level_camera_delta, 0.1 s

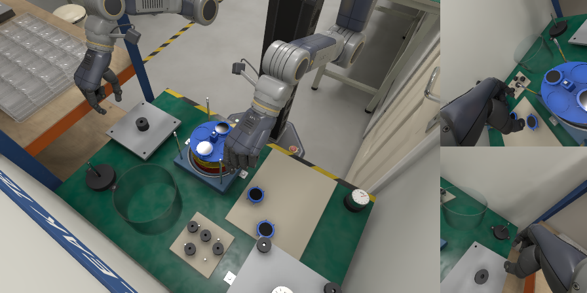R -296 518 471, 7 100 -5, -57 0 -82, 22, tips 15 21 124, 15 72 126, 6 43 74, -10 41 66, -22 39 59. L 44 540 309, 9 99 -13, 73 2 69, 35, tips 15 -12 124, 15 -82 126, 6 -43 74, -10 -40 66, -21 -39 59. Base. Camera 691, -1 84 54, 100 2 0

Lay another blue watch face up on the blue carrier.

R500500500500500500501t500500500i500500500m500500500r500500500l501500500 L508518495500518499501t499501500i500500500m500500500r500500500l501500500 B500500500
